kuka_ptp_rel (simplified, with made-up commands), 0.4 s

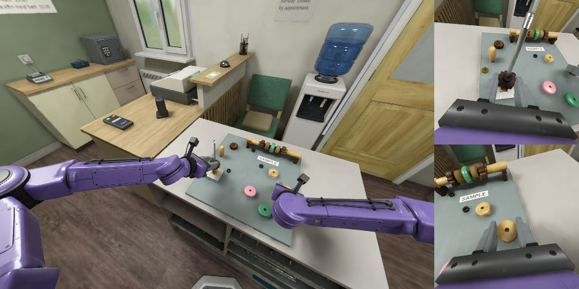R joints 103 59 54 139 -9 109 82, 468 -258 63, 70 -36 -61, -45 -89 0, 40. L joints 98 54 73 126 29 46 49, 529 55 134, 65 -50 -57, -61 -79 0, 36. Torso joints 744. Base. Camera 135 4 606, 73 5 -68, 6 -100 0

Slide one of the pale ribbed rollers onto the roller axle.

R: PTP_REL {A1 4.74, A2 -5.50, A3 10.24, A4 -1.45, A5 14.07, A6 -6.06, A7 -7.56}
R: GRIP(1.2)
L: PTP_REL {A1 0.21, A2 5.08, A3 -1.07, A4 3.75, A5 -10.13, A6 11.82, A7 7.00}
L: GRIP(72.6)
